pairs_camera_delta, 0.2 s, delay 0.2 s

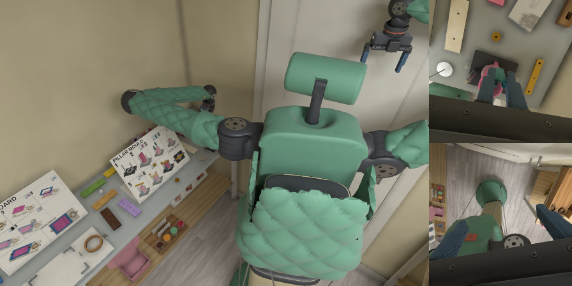R 592 -271 983, 4 73 69, 98 11 -18, 110. L -55 -164 1768, -12 64 76, 54 -60 59, 18. Base. Camera 1289, -4 -72 -69

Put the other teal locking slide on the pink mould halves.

R: position x=+0 y=+0 z=+0 | L: position x=+3 y=+12 z=+5 rotation rx=+0.1 ry=+3.8 rz=+3.7 grip=-18 | base forward=+0 left=+0 turn_left=+0.0
